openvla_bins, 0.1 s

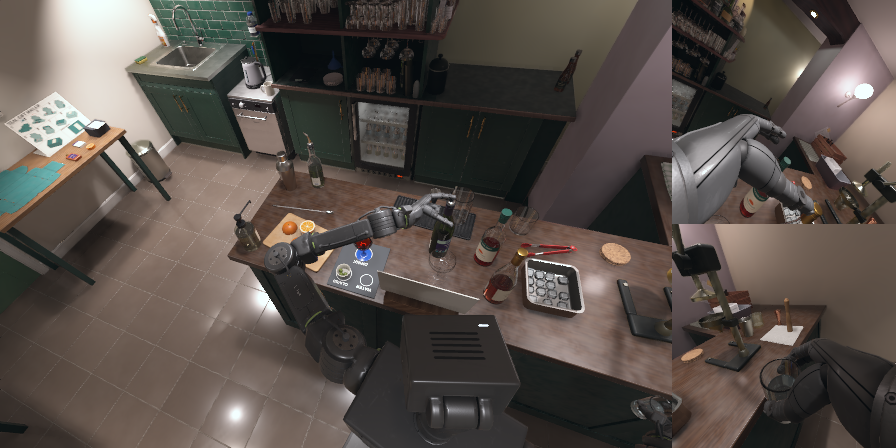R 767 441 754, 22 -18 96, 97 10 -20, 38, tips 13 14 104, 20 63 105, 5 66 105, -9 36 47, -18 35 43. L 318 -37 873, 96 27 -7, -26 80 -55, 80, tips 13 7 104, 20 -85 105, 5 -85 105, -8 -34 55, -18 -33 50. Base. Camera 1141, -10 -61 -79

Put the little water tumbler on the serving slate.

128 128 128 128 128 128 73 128 128 128 128 128 128 128 128 128 128 128 128 128 128 128 128 128 128 128 128 128 251 128 128 128 128 128 128 128 128 128 128 128 128 128 128 128 121 147 130
